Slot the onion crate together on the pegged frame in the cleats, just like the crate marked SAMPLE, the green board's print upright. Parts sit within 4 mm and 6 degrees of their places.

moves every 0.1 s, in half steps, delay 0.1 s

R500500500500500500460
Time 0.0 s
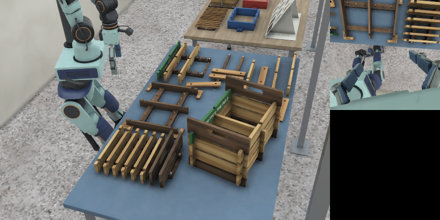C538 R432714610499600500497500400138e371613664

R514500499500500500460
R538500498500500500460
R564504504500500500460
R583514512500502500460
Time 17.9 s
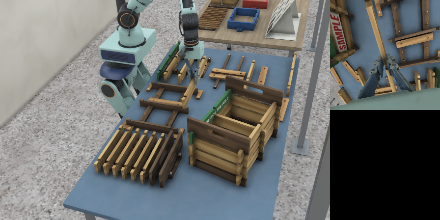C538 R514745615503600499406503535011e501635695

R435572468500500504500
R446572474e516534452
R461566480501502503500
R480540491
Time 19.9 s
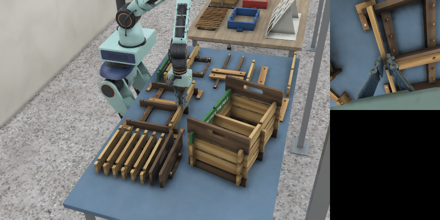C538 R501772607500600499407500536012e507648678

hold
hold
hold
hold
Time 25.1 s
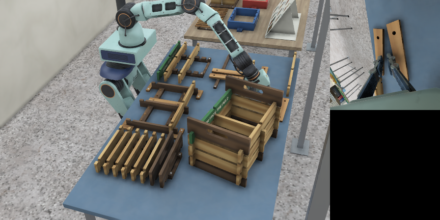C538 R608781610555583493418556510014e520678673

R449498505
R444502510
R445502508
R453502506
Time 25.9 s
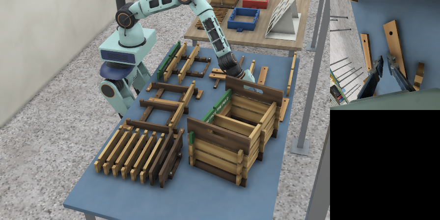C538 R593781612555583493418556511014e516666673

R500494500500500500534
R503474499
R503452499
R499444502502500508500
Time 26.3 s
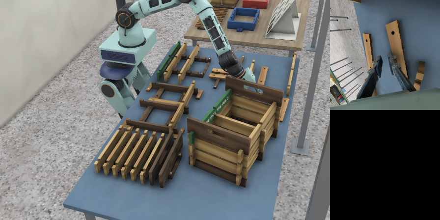C538 R593777612555583493418556510026e515664673

R495448502504500518500
R490468501505500528500
R487488502505502535500
R487502502504502537500
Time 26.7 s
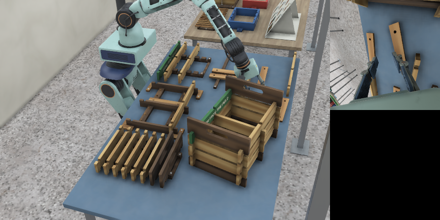C538 R591768612541591495410541512048e516662679

R487506502504500537500
R486508501504500537500
R486512501505502535500
R488528500504502530500
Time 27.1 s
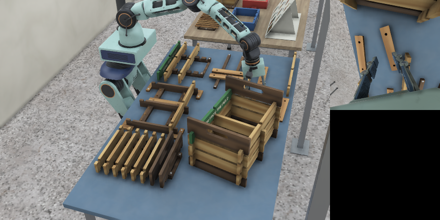C538 R588770613513599498402514513048e521675678

R493542501503500520500
R496534503501500510500
hold
R502498501
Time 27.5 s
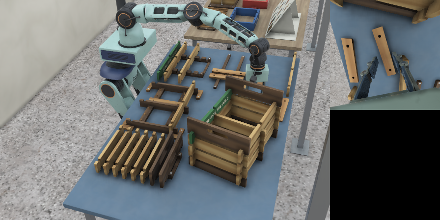C538 R586776613500600500401500514048e522689671

hold
hold
R498508499500496500500
R496518495500494500500
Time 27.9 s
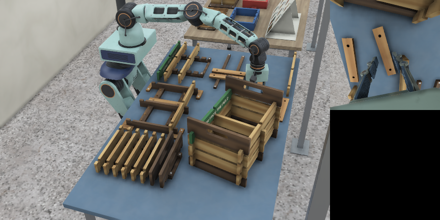C538 R586776613500600500401500513048e522689671

R496524495
R498526499
R502524501
R500520500
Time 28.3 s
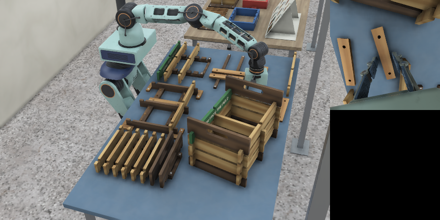C538 R585781613500600500401500511048e522691670

R500512500
hold
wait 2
R500500500500500500460
R500500500500500500460
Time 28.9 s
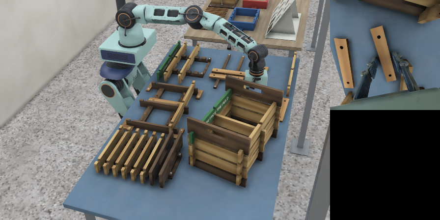C538 R585783613500600500401500511048e522693670

R500500500500500500460
R500500500500500500460
hold
hold
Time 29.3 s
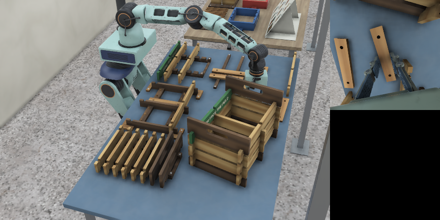C538 R585783613500600500401500511033e522693670

R500486500
R500462500
R498434499e500468509
R497414501
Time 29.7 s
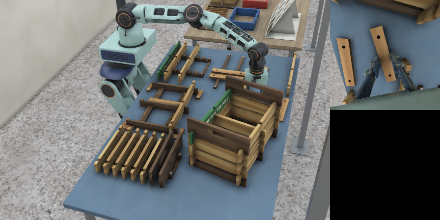C538 R586780612500600500401500511033e522690671

R492398502500498500500
R485392503500496500500
R478394502500494500500
R477394501501494498500
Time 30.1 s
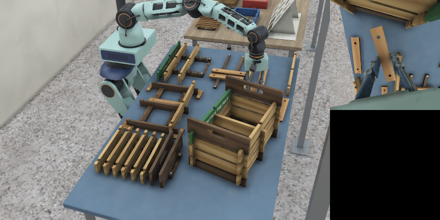C538 R584759613501600500400501509033e520678674

R476394502501494498500
R476394502500492500500e482450508
R476396502500492500500e484458505
R477394503501494498500
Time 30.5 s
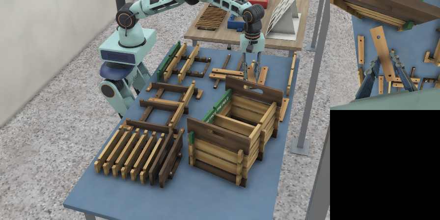C538 R579735613503600500400503504033e516664677

R476394502501494498500
R477396501501494498500
R477396501501492498500
R476396502500492500500
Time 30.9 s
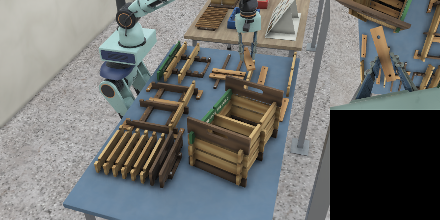C538 R574711613505600500400505499033e510654676

R467406502501490498500
R448424498503482495500
R428446494502474492500
R413474492501468489500e453428547
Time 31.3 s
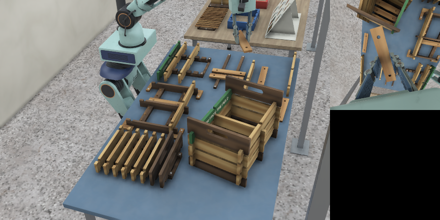C538 R566691613507600501401507489033e503646674

R404496494503464490500e449434545
R401504497502464492500e444442530
R398510498504466493500e441450519
R396520501504466493500e443458511
